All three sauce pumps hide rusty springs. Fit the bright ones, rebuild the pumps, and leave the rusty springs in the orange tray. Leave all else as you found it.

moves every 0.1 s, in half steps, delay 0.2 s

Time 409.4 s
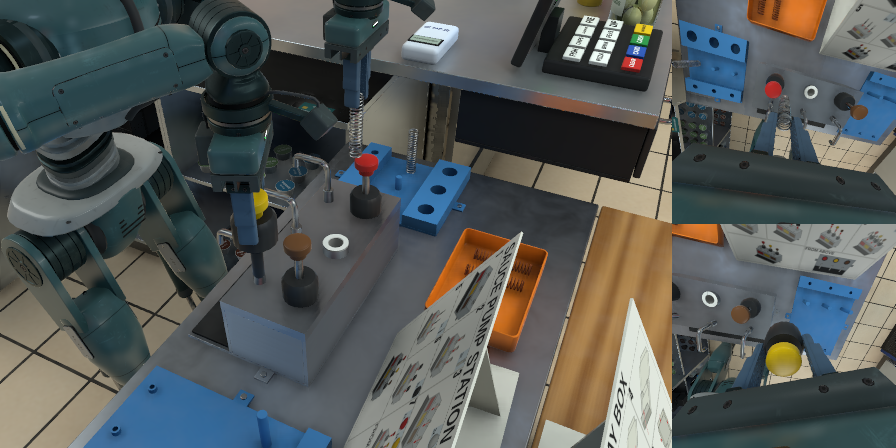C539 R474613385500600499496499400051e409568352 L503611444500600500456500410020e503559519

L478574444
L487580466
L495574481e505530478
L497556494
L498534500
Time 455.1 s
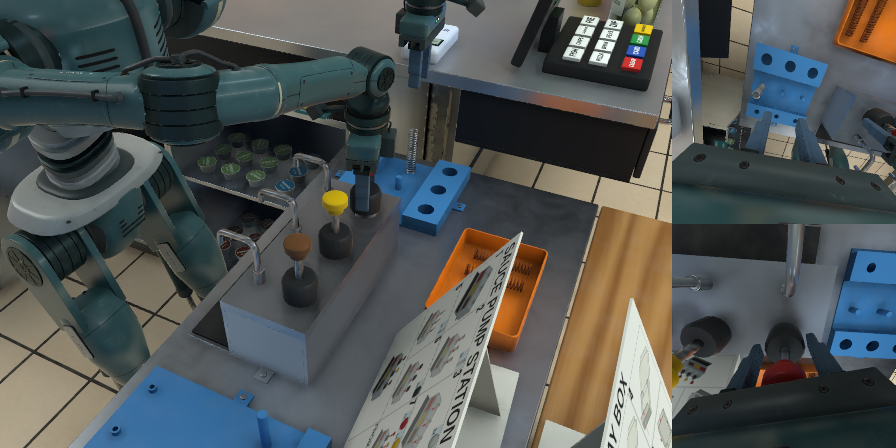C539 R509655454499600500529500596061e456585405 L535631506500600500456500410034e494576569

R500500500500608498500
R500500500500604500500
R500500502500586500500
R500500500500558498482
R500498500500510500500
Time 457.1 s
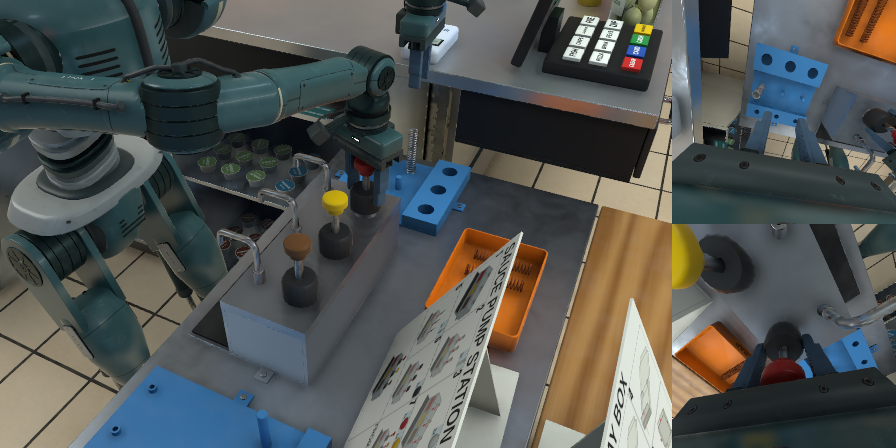C539 R510655455500600501426499568051e456587404 L535631506500600500456500410034e494576569

R497500495498392502500
R497500495498392502500
R499500496498390502500
R499500496498392502500
R499498496498392502500
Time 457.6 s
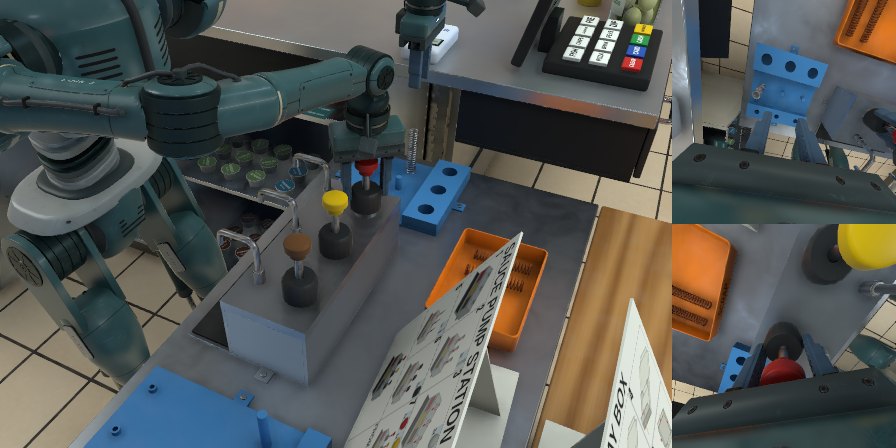C539 R509655455500600501405500470051e456588403 L535631506500600500456500410034e494576569

R499498496498390502500
R499496496498390502500
R499494496498392502500
R500494498498392502500
R500496500500398502500
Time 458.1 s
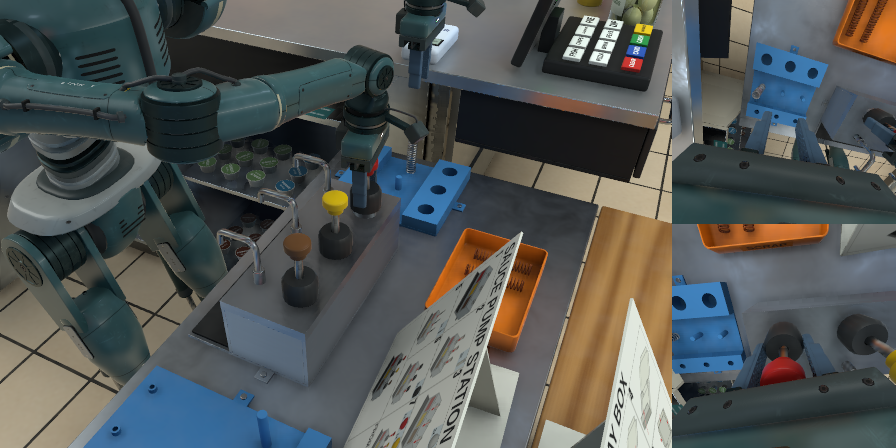C539 R509654455500600501488501401051e456589403 L535631506500600500456500410034e494576569

R500498502500438502500
R500500500500480500500
hold
R500500500
R500498500
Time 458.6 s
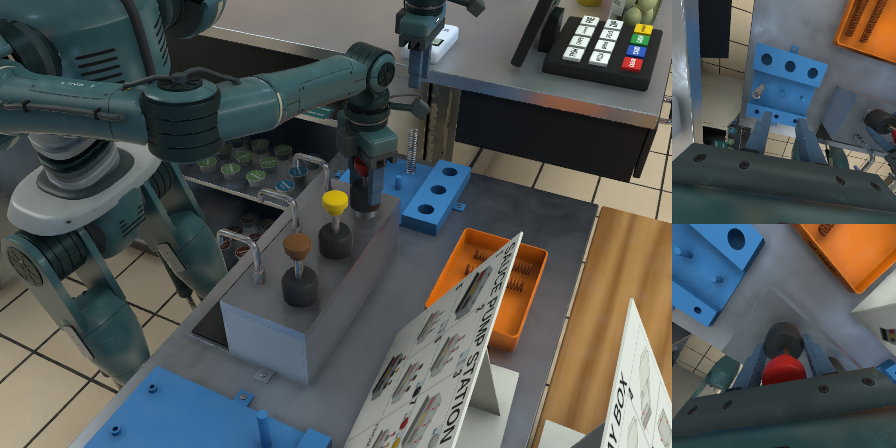C539 R509654454499600500546500411051e456589403 L535631506500600500456500410034e494576569

R500486502500502500500
R500472500500504500500
R500454500500508500500
R500440500500512500500
R500436502500512500500
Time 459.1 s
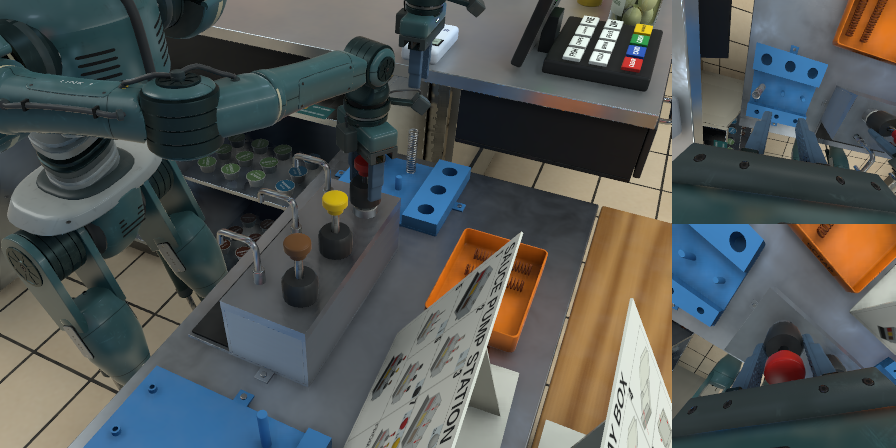C539 R509651454499600500544500410051e456588403 L535631506500600500456500410034e494576569

R500434500500512500500 L498500498
R499424496500514500500 L494504487
R493418489500516500500 L486510470
R486420472500518500500 L475518446
R478426453500522500500 L466524427
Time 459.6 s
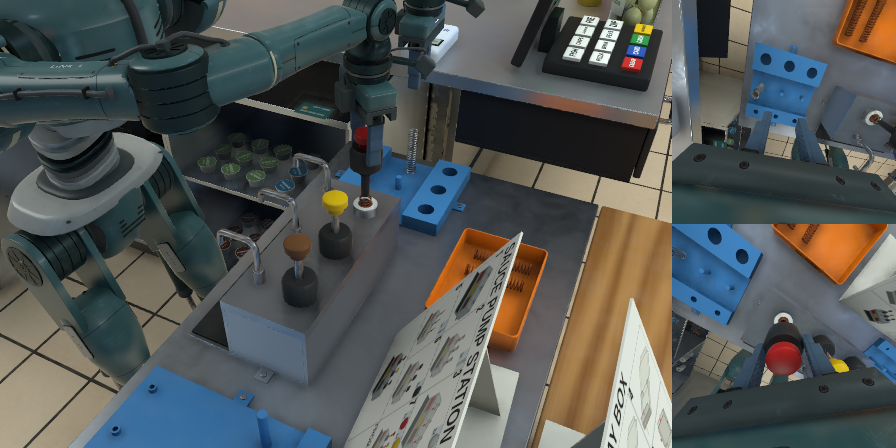C539 R509630454500600500532500405051e455576402 L534632504500600500456500410034e495576568

R469442433500524502500 L460526414e530490446
R461460420500522502500 L458526411e531492438
R458478413500520500500e455482419 L458528411e530496433
R458490411500518500500e451490420 L458530411e528498429
R458496413500518502500e448498426 L458530413e525500425
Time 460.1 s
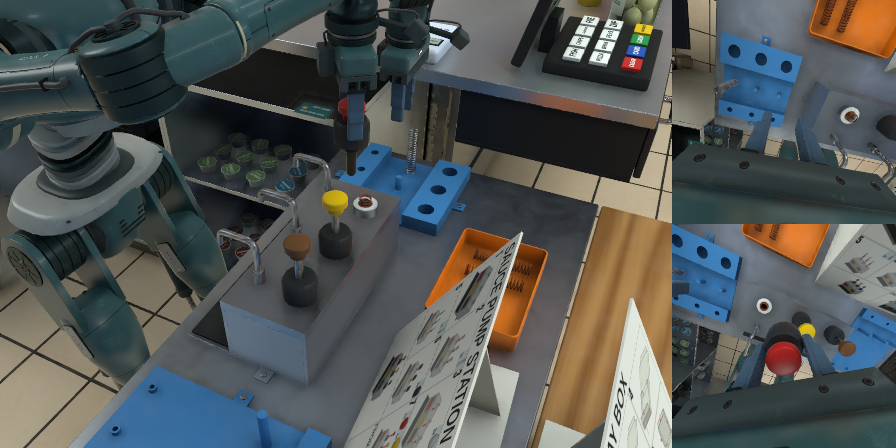C539 R502615440500600500514500401051e448569389 L525638485500600501456500410034e501575556

R457498415500516502500e447502432 L460528414e521504422
R462500426500514500500e450502442 L462526422e516506426
R470498439500512500500 L467520433
R480498459500508502500 L476514452
R487498476500504502500 L486508472
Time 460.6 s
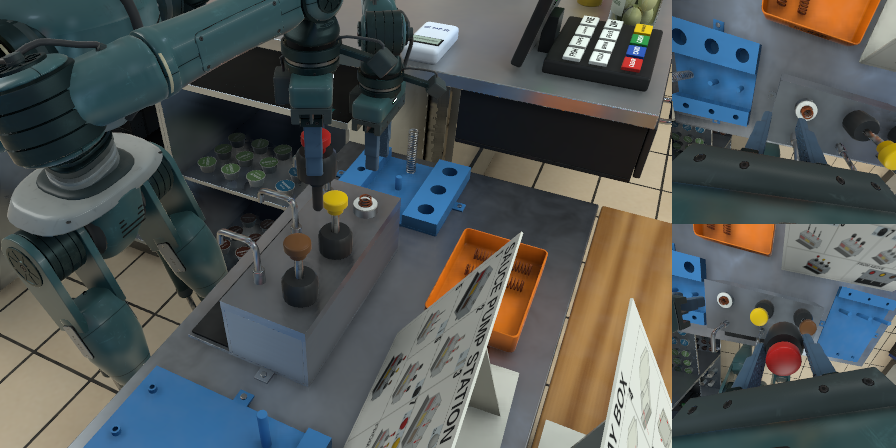C539 R490614415500600500496500400051e431568367 L512647460500600501456501410034e508575531

R495500489500502500500 L493504489
hold
L500500500
hold
hold
L500510498
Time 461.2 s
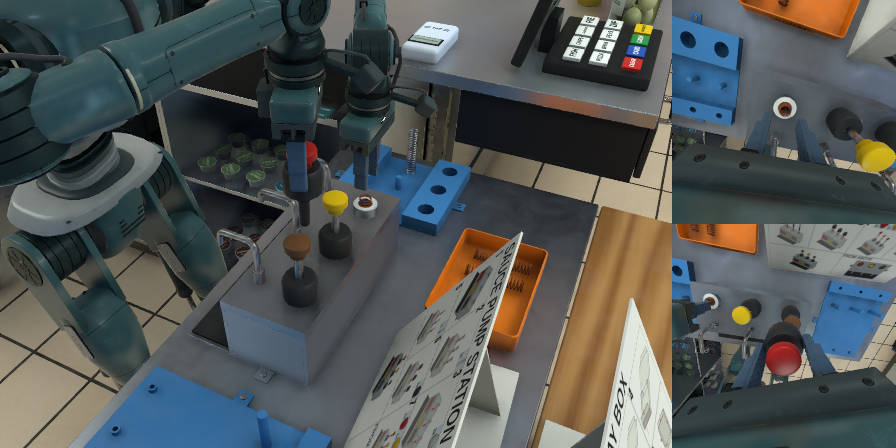C539 R487613410499600500493500400051e429569365 L510648454500600500456500410034e509576528

L500524498
L502538498
L502544498
L500536500
L500524500
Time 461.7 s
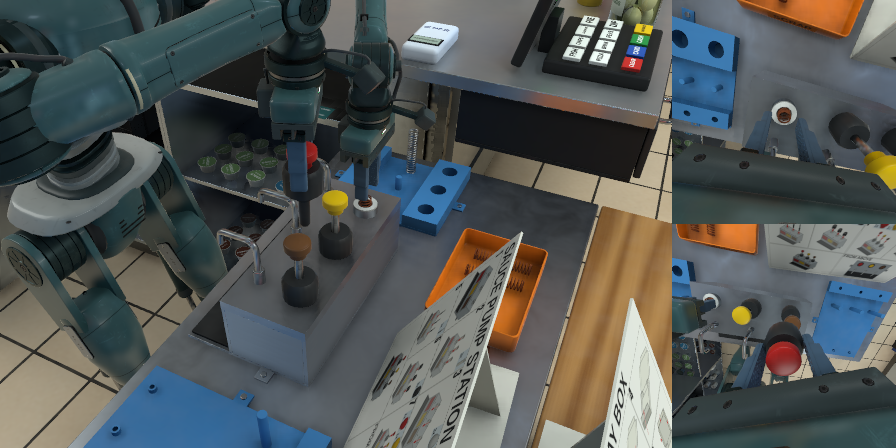C539 R487613410499600500493500400051e429569365 L510656454500600500456500410034e509580526

L500512500
Le500496500
hold
L500498500500500500497
hold
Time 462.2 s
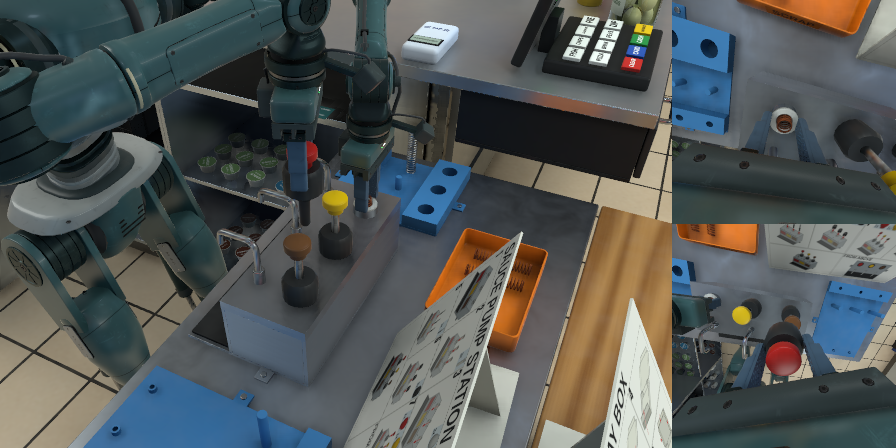C539 R487613410499600500493500400051e429568365 L510659454500600500456500410034e509581526

L500500500498500500497
L500500500498500500497
hold
L500500500500500500497
hold
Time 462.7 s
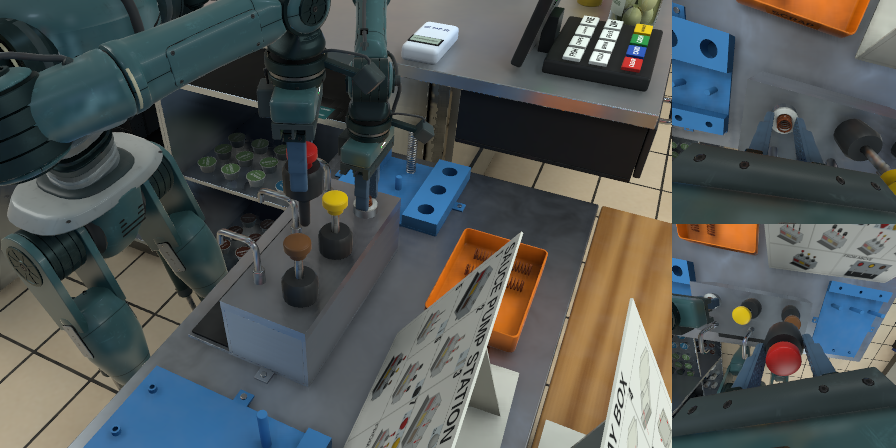C539 R487613410499600500493500400051e429568365 L510659454500600499456499410028e509581526

L500500500500500500497
hold
L500500500500500500497
hold
L500500500500500500497
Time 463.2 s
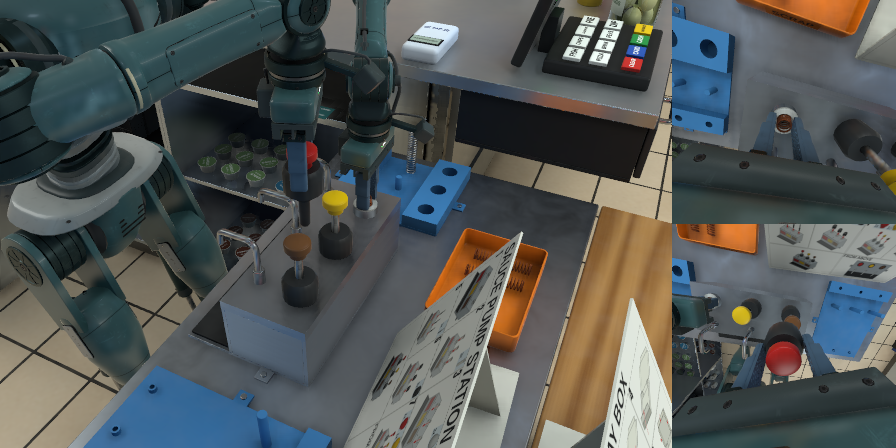C539 R487613410499600500493500400051e429568365 L510659454500600499456499410021e509581526

hold
L500500500500500500497
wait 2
L498482500
L498460500
L500436500
L500420500500502500500e493460507
L500418500e491456507
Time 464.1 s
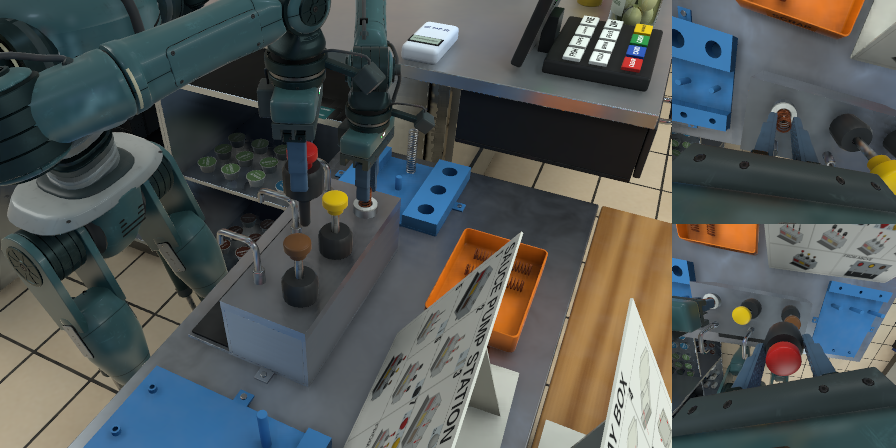C539 R487613410499600500493500400051e429568365 L510651454500600499456499410020e509578528

L500430500
L504456499500500498500
L517478492499500494500
L541502480495502489500
L565518469490502482500
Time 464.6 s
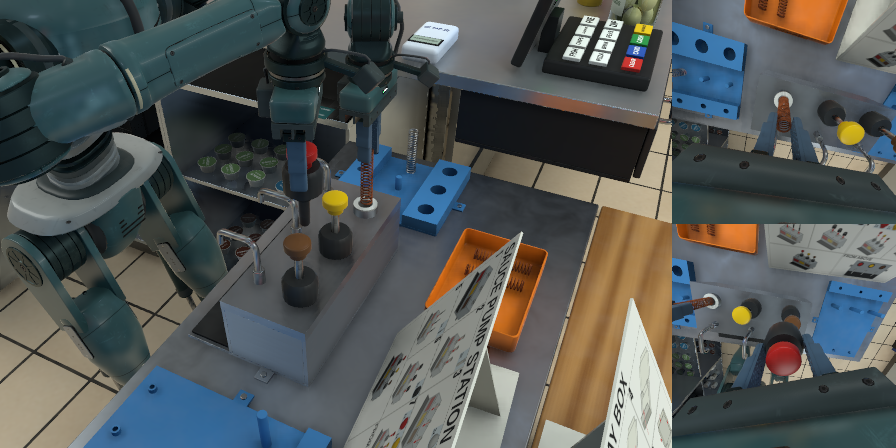C539 R487613410499600500493500400051e429569365 L511636453502600499455500411020e507570529

L582532461489500478500e504514472
L593540455489500478500e505520466
L595544453489502476500e505530462
L595548455487502476500e505536462
L595546455487500476500e504540460
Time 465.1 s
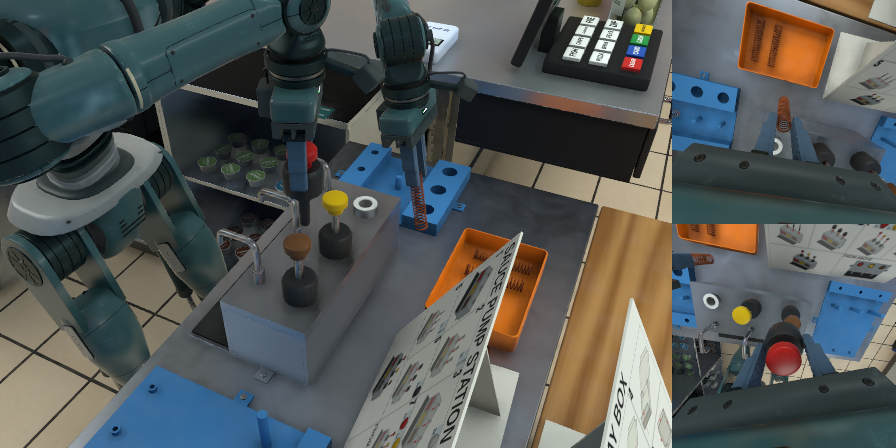C539 R487613410499600500493500400051e429569365 L531643443518598490454500411020e508574523

L593544456489500478500e500540454
L582540461489502480500e498536459
L567532469490502482500
L547522478494500487500
L528512486495500491500
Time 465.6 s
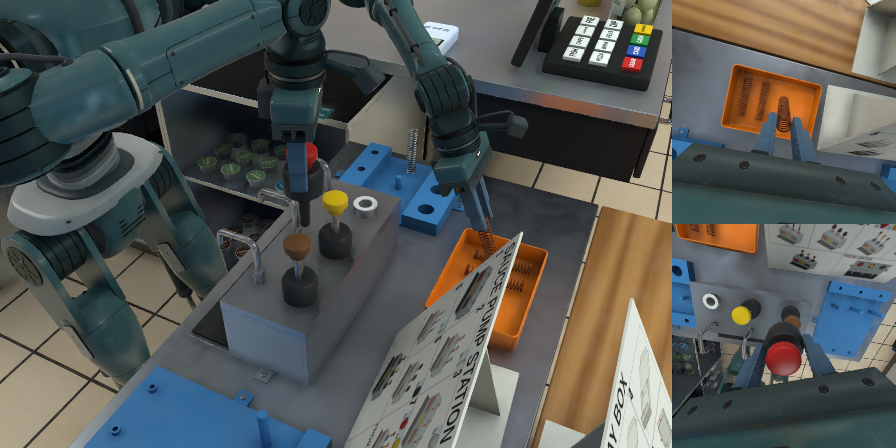C539 R487614410499600500493500400051e429569365 L557655431538590479452500412020e508586509

L513506494
hold
hold
hold
hold
L500516500
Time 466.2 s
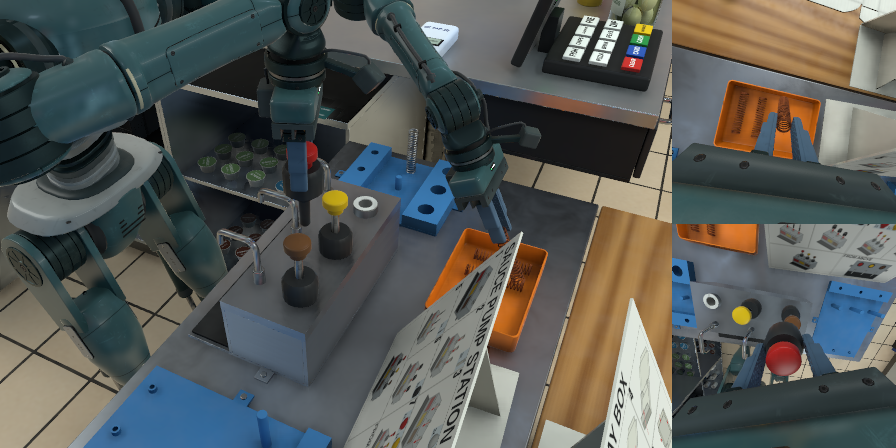C539 R487613410499600500493500400051e429569365 L561657429541588477452500412020e508588507

L500536500
L502556500
L500564502
L493554505502500500500
L485538508502500502500
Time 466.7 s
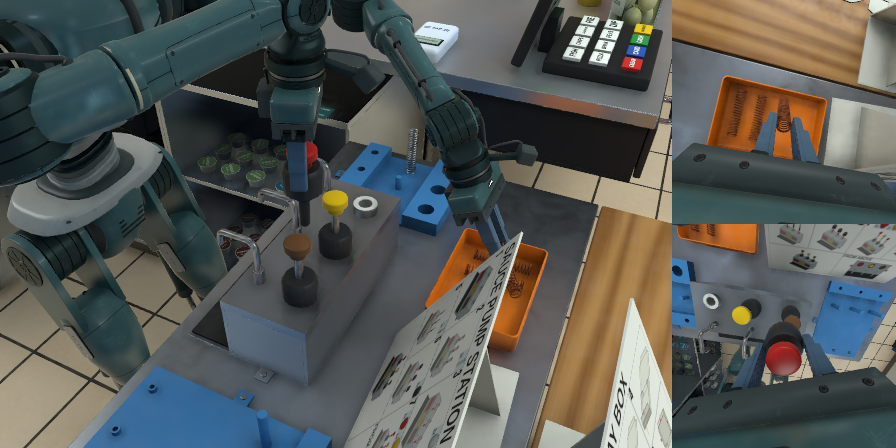C539 R487613410499600500493500400051e429569365 L561668429541588477452500412020e507595505

L474530513503500506500e501504504
L465532519507500511500
L467538520508500513500
L471546516508500515500
L481550509506500515500
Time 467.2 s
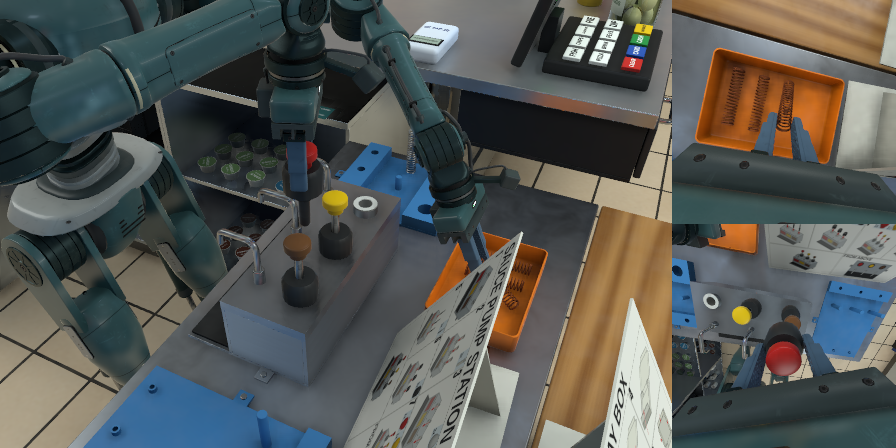C539 R487613410499600500493500400051e429569365 L554678433534592482452500412020e507598507

L485550506506500513497
L491542505507500511497
L495528503503500506510
L498514502
hold
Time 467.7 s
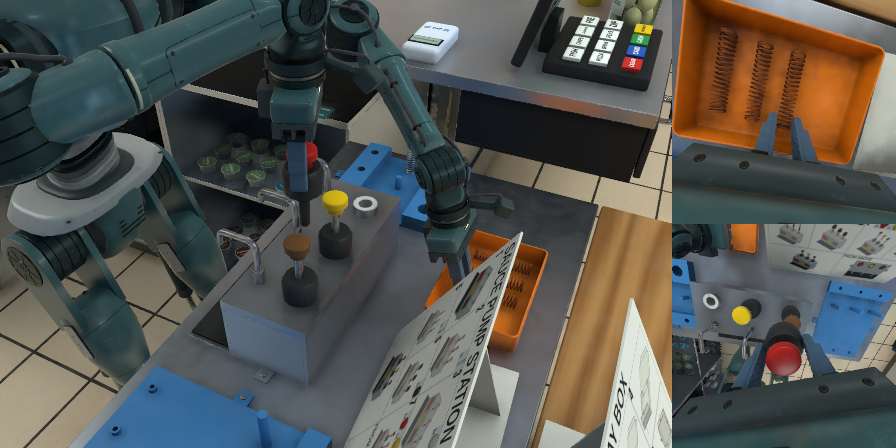C539 R487613410499600500493500400051e429569365 L550689434525596486452500412021e505605503

hold
hold
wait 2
L500484498
L500466498500500500504
L500458502e509470511
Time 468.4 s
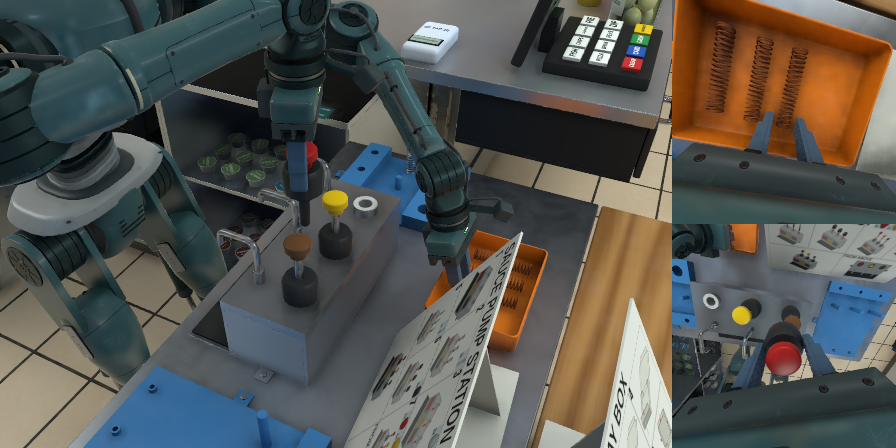C539 R487613410499600500493500400051e429569365 L550688434524596486452500412030e505605503

L499458508502500502500e508466513
L495458534503500505500
L489460561503500506500
L486464583503498508500
R500498502 L484470597505498509500
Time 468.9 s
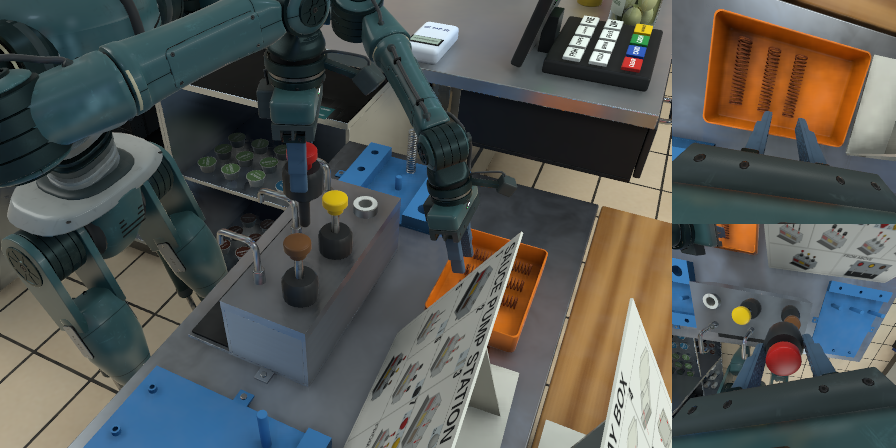C539 R487614410499600500493500400051e429569365 L550678439523597488452500412034e508598508

L484476603505500509500e503472591
L483478605505500509500e497472592
L483480605505500509500e487478591
L483482605505500509500e481482590
L483486607505498509500e475486589
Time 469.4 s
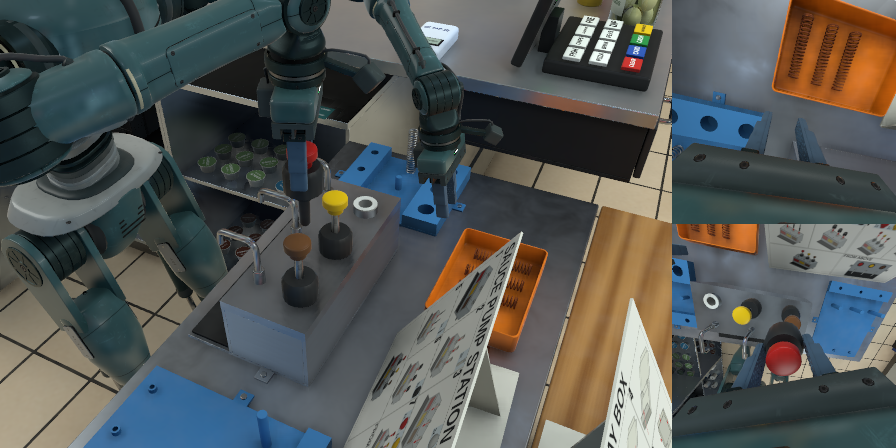C539 R487613410499600500493500400051e429568365 L545670469515599492453500412034e508588538

L483484605505498509500
L483482605505500509500
L483482605505500509500
L483482605505498509500
L484484603505498509500
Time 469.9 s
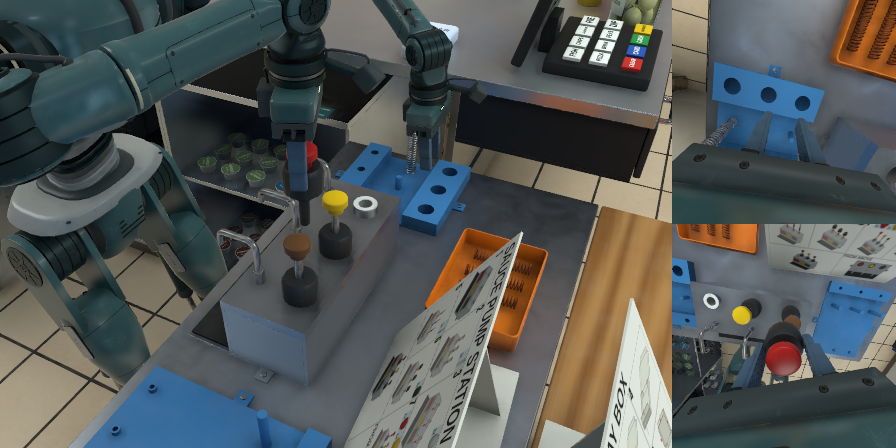C539 R487613410499600500493500400051e429569365 L541666496508600496454500411034e502586558

L485484593505500509500e458496557
L487486579503500506500e461496547
L490492555503498505500
L493496533
L498496516502500502500
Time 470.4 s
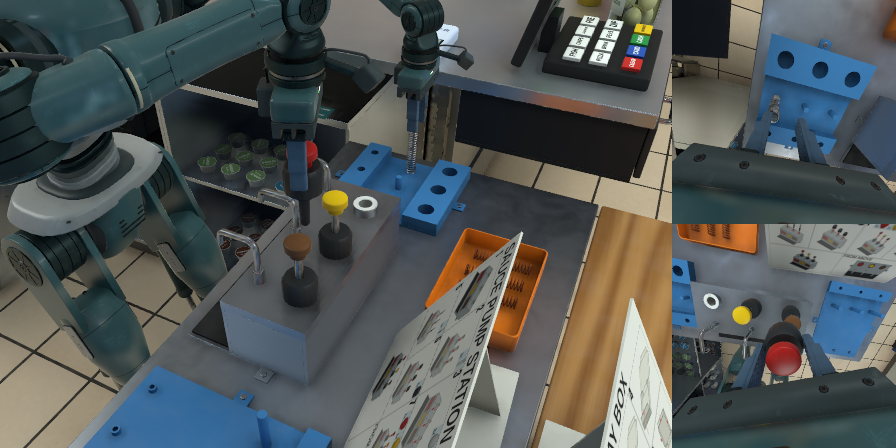C539 R487613410499600500493500400051e429569365 L536661522501600499455500410034e489586577

hold
L500500500500500500500
hold
hold
L502508500
L504520499
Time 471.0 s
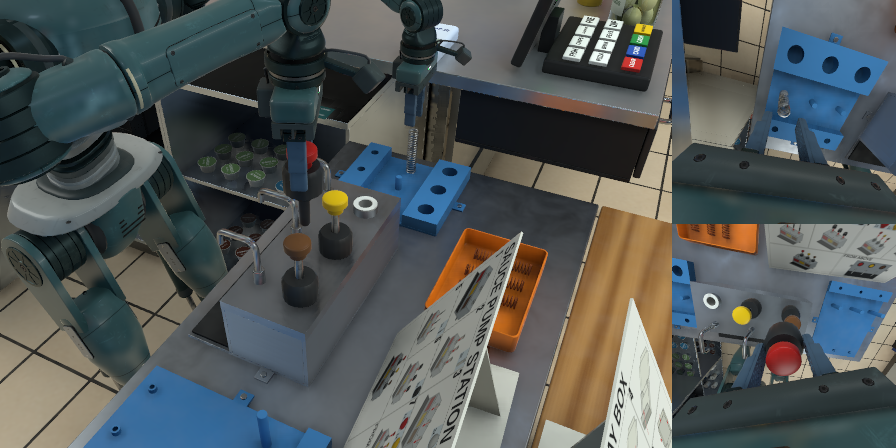C539 R487613410499600500493500400051e429569365 L536661524500600500455500411034e488586578

L504530499
L504536501
L502530500
L500520500
L500508500
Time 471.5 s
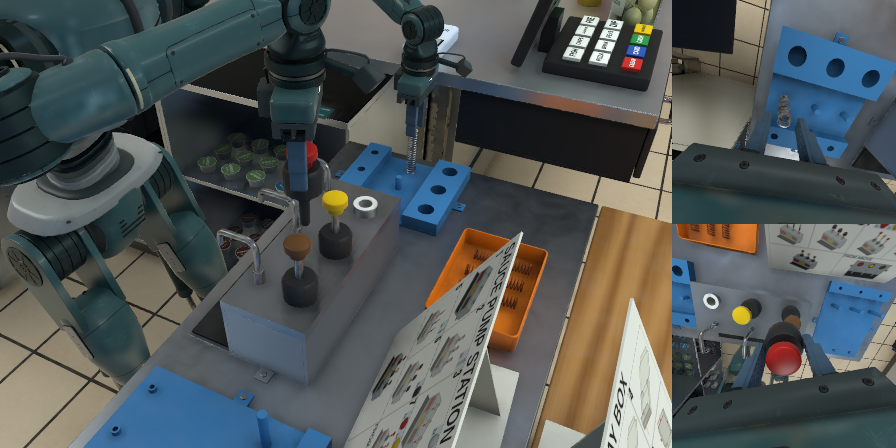C539 R487613410499600500493500400051e429569365 L537668524500600500455500411034e489587576

hold
hold
L500500500500500500497
hold
L500500500500500500497
L500500500500500500497
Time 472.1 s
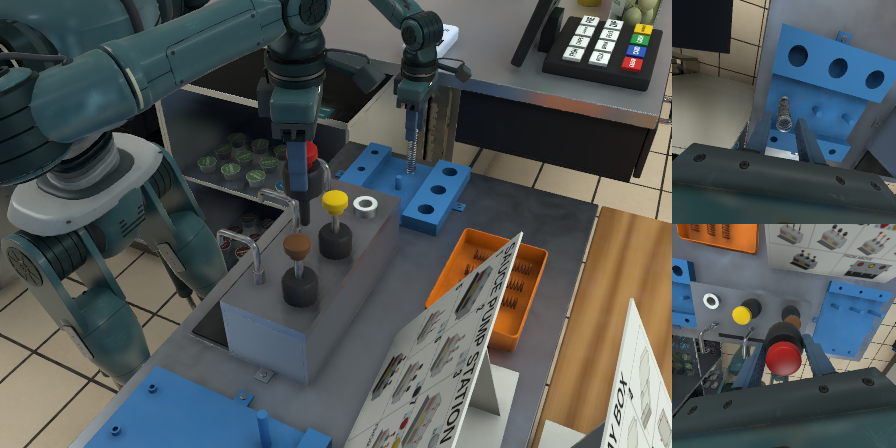C539 R487613410499600500493500400051e429569365 L537670523500600500455500411031e490588576

hold
L500500500500500500497
hold
L500500500500500500497
hold
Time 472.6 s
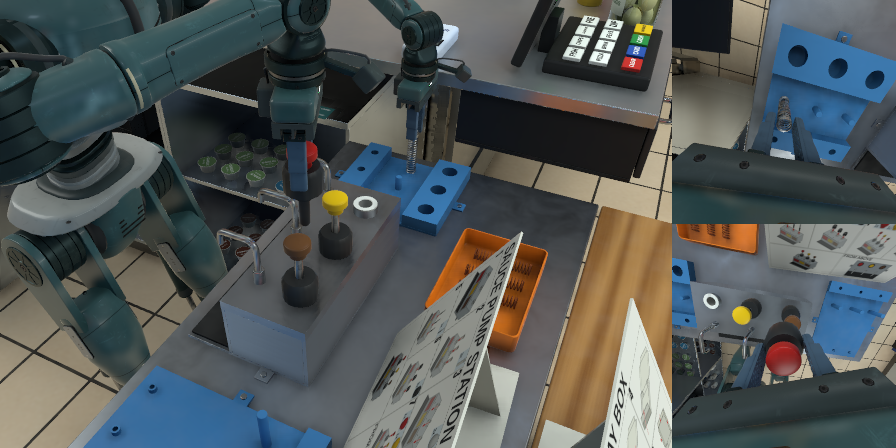C539 R487613410499600500493500400051e429569365 L537670523500600500455500411025e490588576

L500500500500500500497
hold
L500500500500500500497
hold
L500500500500500500497
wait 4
L498500502
hold
hold
hold
L500484500
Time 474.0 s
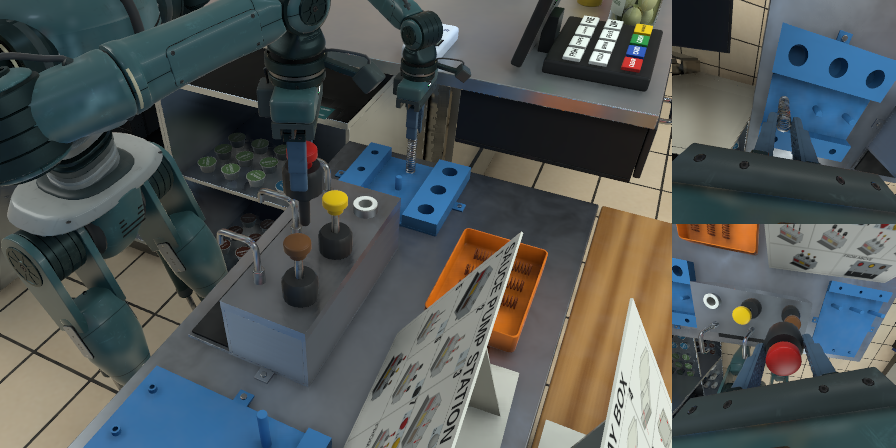C539 R487613410499600500493500400051e429569365 L537670524500600500455500411020e489588576

L500466500
L498448498
L495436491
L488432470
L481434447e515476482
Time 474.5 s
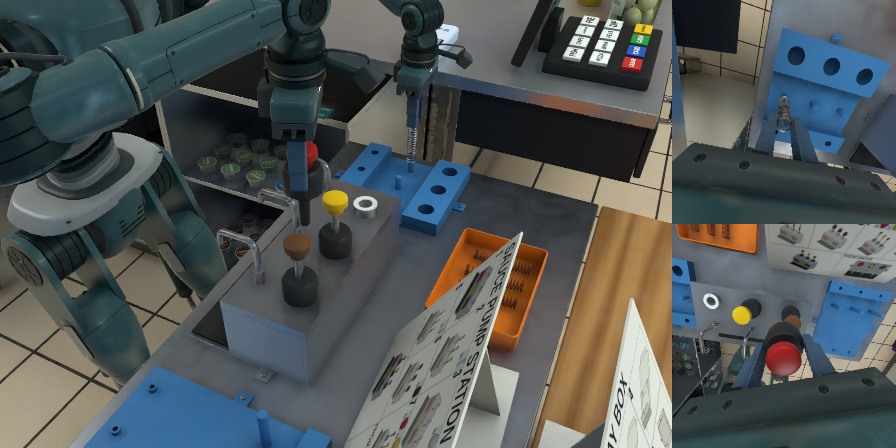C539 R487613410499600500493500400051e429569365 L536659523500600500455500411020e488586578

L474446428e524474471
L468456415e529478464
L464466408e535474450
L465472406
L465476404
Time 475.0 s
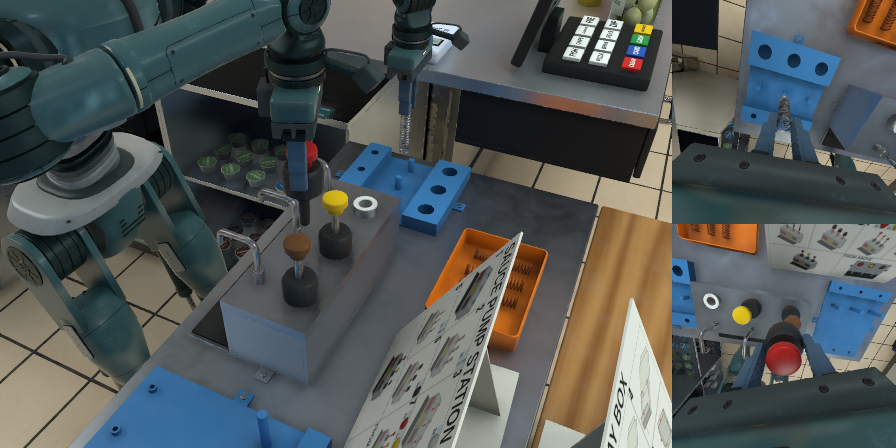C539 R487613410499600500493500400051e429568365 L530646506500600500455500410020e492581572

L465478404
L463480404
L463480404498500502500e529480423
L463480404e523476420
L465480406e520480418
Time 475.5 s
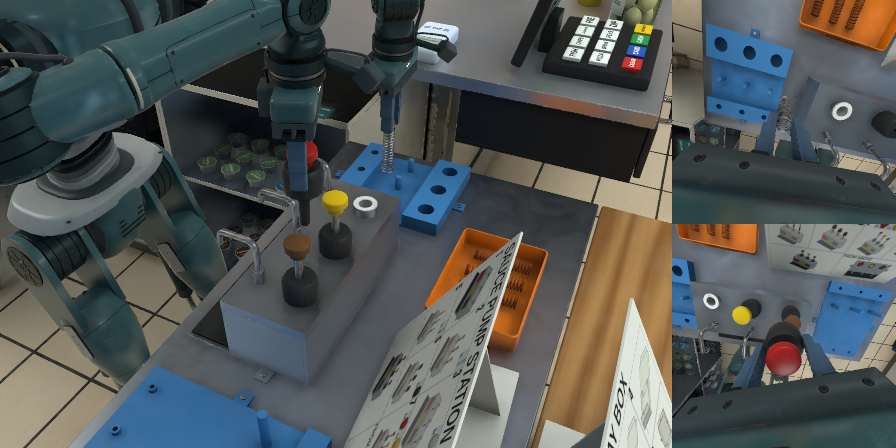C539 R487613410499600500493500400051e429568365 L519639477500600500456500410020e504574550

L467482417e513482423
L472484427
L481488451
L488494470
L494498485
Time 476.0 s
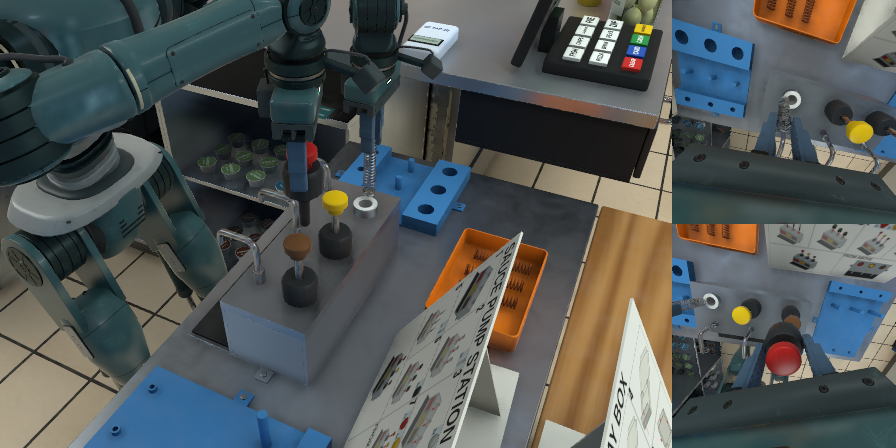C539 R487613410499600500493500400051e429569365 L511634456500600500456500410020e507570531

L499498496
hold
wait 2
L500502500
L502508502
L502512502
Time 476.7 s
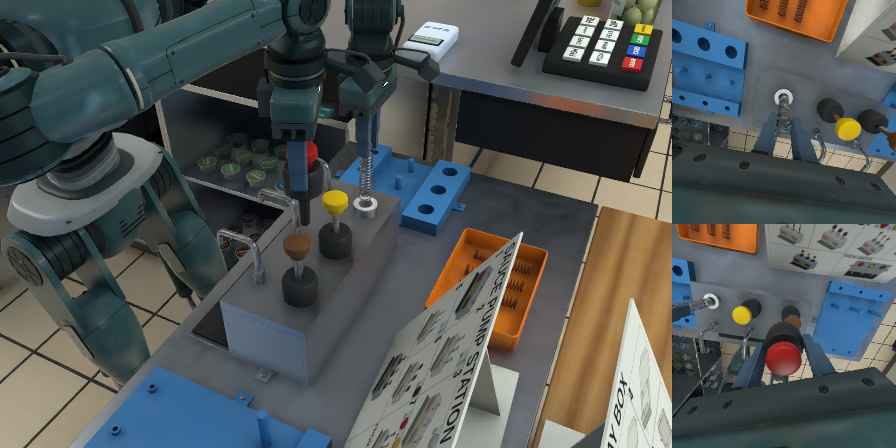C539 R487613410499600500493500400051e429569365 L510634454500600500456500410020e507570529

L500510502
L500510500
L500510500
L500510500
L500510500
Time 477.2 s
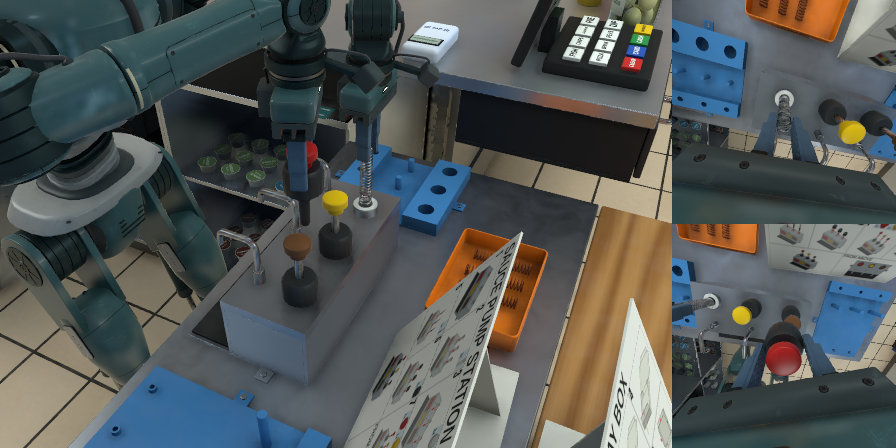C539 R487613410499600500493500400051e429569365 L510637454500600500456500410020e507571529

L500508500
hold
hold
hold
L500512500
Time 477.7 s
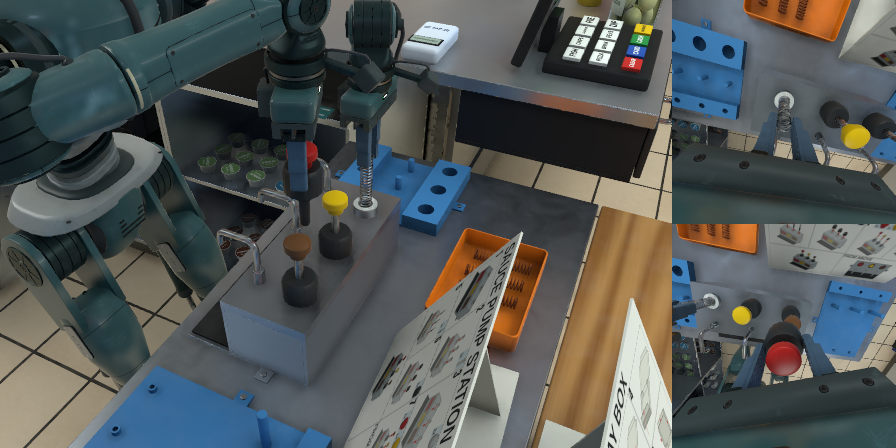C539 R487613410499600500493500400051e429569365 L510639454500600500456500410020e508572529

L500530500
L500548500
L500558500e505522495
L500560500e504518488
L500558500e504522488
